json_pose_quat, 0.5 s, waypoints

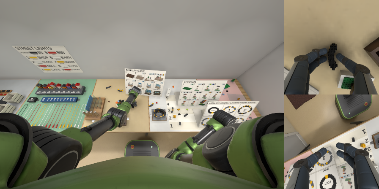R 223 -500 237, 0 0 -100, 38 93 0, 24, tips 0 -21 146, 12 20 147, -12 20 147. L 527 109 17, 1 -1 -100, -64 77 -2, 23, tips 0 20 145, 12 -19 146, -12 -19 146. Base. Head 0 59. Camera 101 -1 960, 51 0 -86, 0 -100 0
{"right": {"position": [0.223, -0.500, 0.237], "rotation": [0.000, -0.192, -0.981, -0.002], "gripper": 0.024, "thumb": [0.000, -0.021, 0.146], "index": [0.012, 0.020, 0.147], "middle": [-0.012, 0.020, 0.147]}, "left": {"position": [0.527, 0.109, 0.017], "rotation": [0.005, -0.340, 0.940, -0.007], "gripper": 0.023, "thumb": [0.000, 0.020, 0.145], "index": [0.012, -0.019, 0.146], "middle": [-0.012, -0.019, 0.146]}, "base": [0.000, 0.000, 0.000], "head": [0.001, 1.030]}

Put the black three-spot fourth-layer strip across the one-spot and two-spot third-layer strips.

{"right": {"position": [0.223, -0.499, 0.237]}, "left": {"position": [0.527, 0.109, 0.016], "gripper": 0.008, "thumb": [0.000, 0.014, 0.145], "index": [0.012, -0.012, 0.146], "middle": [-0.012, -0.012, 0.146]}}
